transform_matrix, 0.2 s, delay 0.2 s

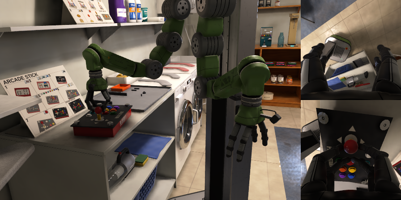R 520 -73 107, 0 0 -100, 94 -34 0, 32, tips 18 -24 147, 18 24 147, -18 8 142, -18 -9 142. L 86 439 75, 0 0 -100, 92 39 0, 126, tips 18 74 147, 18 -74 147, -18 -74 147, -18 74 147. Base. Camera 568 1068 477, -24 -93 -29, -96 27 -5
right matrix: 0.342 0.940 0.000 0.520 0.940 -0.342 -0.003 -0.073 -0.003 0.001 -1.000 0.107; gripper: 0.032; thumb: 0.018 -0.024 0.147; index: 0.018 0.024 0.147; middle: -0.018 0.008 0.142; ring: -0.018 -0.009 0.142
left matrix: -0.385 0.923 -0.001 0.086 0.923 0.385 -0.001 0.439 -0.001 -0.001 -1.000 0.075; gripper: 0.126; thumb: 0.018 0.074 0.147; index: 0.018 -0.074 0.147; middle: -0.018 -0.074 0.147; ring: -0.018 0.074 0.147
base: 0.000 0.000 0.000

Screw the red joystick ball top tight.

right matrix: -0.497 0.868 -0.001 0.535 0.868 0.497 0.001 -0.072 0.002 0.000 -1.000 0.107; gripper: 0.040; thumb: 0.018 -0.027 0.147; index: 0.018 0.028 0.147; middle: -0.018 0.024 0.146; ring: -0.018 -0.024 0.146
